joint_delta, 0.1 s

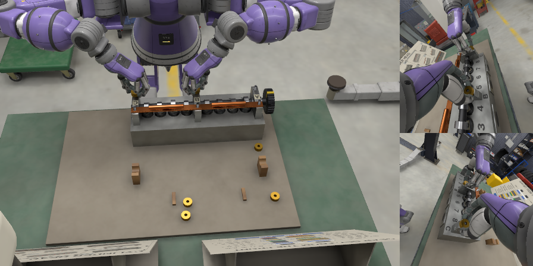R joints 132 67 -95 137 103 -55 -3, 350 -105 155, 0 0 -100, 31 95 0, 22, tips 14 29 124, 24 66 125, 6 66 125, -10 40 62. L joints 127 63 -89 138 95 -58 11, 353 84 156, 0 1 -100, -39 92 1, 20, tips 15 -29 125, 24 -65 126, 6 -64 125, -10 -40 66. Torso joints 431. Base. Camera 1259 4 1001, -65 7 -76, 9 100 1

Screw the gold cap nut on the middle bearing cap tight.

R458457536412659436195504t500499500i500502500m500502500r500500500 L449469547412666456178484t500493498i499502499m500502499r500500499 T498 B500500500
